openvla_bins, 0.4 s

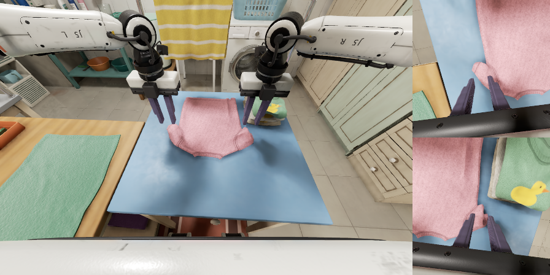R 160 -60 491, -1 60 80, 100 4 -2, 32. L -139 -65 493, 2 61 79, 100 5 -6, 32. Base. Head 0 52. Camera 1228, 0 -61 -79

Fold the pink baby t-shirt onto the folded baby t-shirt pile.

129 133 125 126 129 127 63 122 128 129 127 123 125 65 128 128 128 128 128
